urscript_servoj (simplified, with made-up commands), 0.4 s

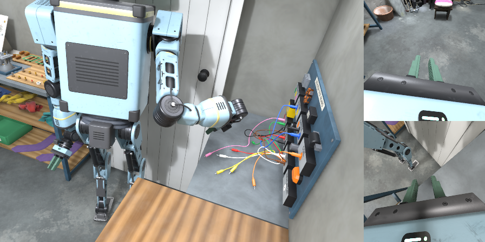R joints -53 4 72 112 88 -95 -106, -64 -499 878, 35 37 -86, 74 -67 1, 34. L joints 19 14 -117 28 91 -58 1, -121 326 504, -80 26 -54, 42 89 -20, 22. Torso joints 509. Base. Camera -1047 -377 1598, 82 2 -58, 10 -99 11
right: servoj([-0.9209, 0.0707, 1.2479, 1.9597, 1.5365, -1.6581, -1.8475])
right: rq_move(176)
left: servoj([0.3276, 0.2453, -2.0433, 0.4948, 1.5904, -1.0111, 0.0095])
left: rq_move(204)
set_torso([0.509])
set_base([0.000, 0.000, 0.0000])

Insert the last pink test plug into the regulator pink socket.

right: servoj([-1.0389, 0.1818, 1.1432, 1.8621, 1.4574, -1.7720, -2.4608])
left: servoj([0.3264, 0.2437, -2.0426, 0.4900, 1.5913, -1.0111, 0.0063])
set_base([0.000, 0.000, -0.0003])
